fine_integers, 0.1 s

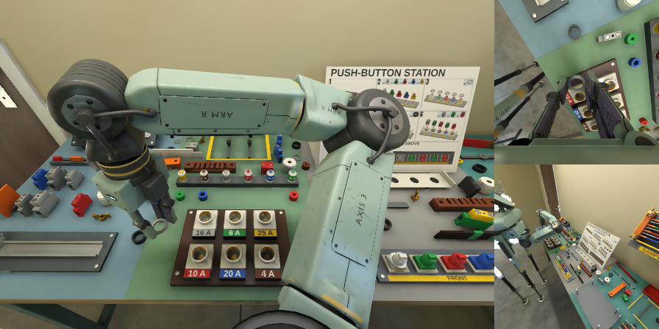R 376 272 123, -1 0 -100, 100 -4 -1, 30. Base. Camera 233 31 483, 67 27 -69, 38 -93 0
37640,27197,12305,-22590,-21718,45,2968,0,0,0

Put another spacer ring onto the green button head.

43074,23345,12320,-22651,-21785,54,2041,4,-21,1
